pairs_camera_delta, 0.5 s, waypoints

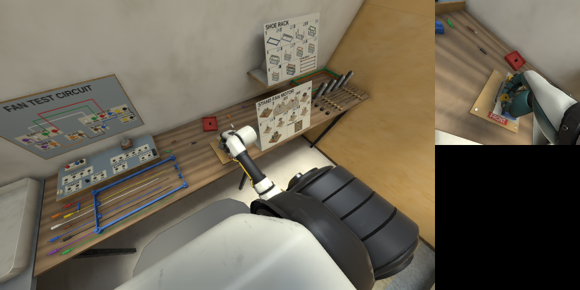R 53 9 797, 0 58 81, -46 -72 52, 13, tips 13 33 124, 23 62 125, 6 61 125, -10 40 58, -21 40 53. Base. Head -29 55. Camera 1553, 0 -57 -82

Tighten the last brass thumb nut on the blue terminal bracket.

position x=-1 y=-1 z=-1 rotation rx=+0.1 ry=+2.6 rz=+3.0 grip=-13 thumb thumb_x=+2 thumb_y=+1 thumb_z=+0 index index_x=+0 index_y=-1 index_z=+0 middle middle_x=+0 middle_y=-1 middle_z=+0 ring ring_x=+0 ring_y=+2 ring_z=-2 little little_x=+0 little_y=+1 little_z=-2 | base forward=+0 left=+0 turn_left=+0.0
